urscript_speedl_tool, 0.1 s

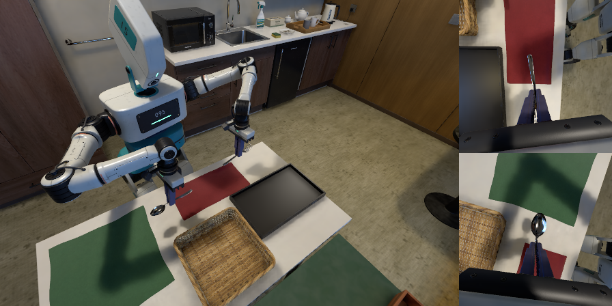R -209 751 508, -7 99 -10, -68 3 74, 6. L 67 747 787, 0 100 0, -68 0 73, 6. Base. Camera 1651, 2 69 73, 100 -3 0

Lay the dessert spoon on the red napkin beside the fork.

speedl(in_tool([-0.223, 0.041, 0.111, -0.07, 0.02, 0.51]), a=5) # right
rq_move(255) # right
speedl(in_tool([-0.026, -0.032, 0.092, -0.01, 0.00, 0.50]), a=5) # left
rq_move(255) # left
set_base([0.000, 0.000, 0.00])
